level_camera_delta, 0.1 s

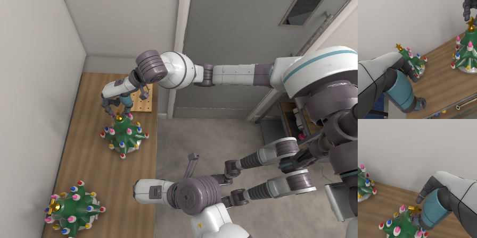R -170 706 382, -7 97 -25, -99 -4 14, 17, tips 21 32 153, 23 84 155, 9 55 89. L -19 720 94, -1 100 7, 100 0 3, 30, tips 22 -23 153, 22 -93 155, 9 -54 93. Base. Camera 995, 9 88 46, 99 -10 0

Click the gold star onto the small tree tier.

R501474512501499499499t500500500i500500500m500500503 L500500500500500500501t500501500i500500500m500500500
